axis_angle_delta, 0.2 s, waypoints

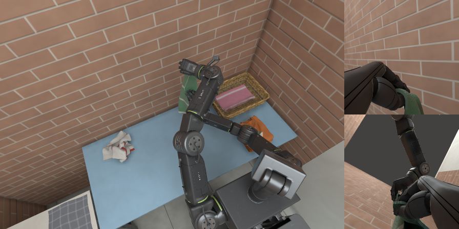R 635 -4 465, 73 27 63, -64 -5 77, 0, tips 11 33 105, 18 42 105, 4 43 106, -11 38 102, -23 40 92. L 680 -16 642, 75 -12 -65, -49 -75 -44, 0, tips 11 -29 105, 18 -39 104, 6 -42 107, -10 -38 102, -24 -40 92. Base. Camera 41 291 1328, 50 -16 -85, -42 -91 -7

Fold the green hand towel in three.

right position: 0.0 -0.2 0.0; rotation: 0.28 0.95 0.14 0.5; thumb: 0.5 3.1 -1.5; index: -0.3 -1.7 -0.9; middle: 0.0 -0.9 -0.5; ring: 0.0 0.0 0.0; little: -0.1 0.1 0.0
left position: 0.0 0.0 0.0; rotation: -0.69 0.16 0.70 0.7; thumb: 0.5 -2.7 -1.2; index: -0.2 1.3 -0.7; middle: -0.2 1.2 -0.6; ring: 0.0 0.0 0.0; little: 0.0 -0.1 0.0
base: 0.0 -0.1 0.0
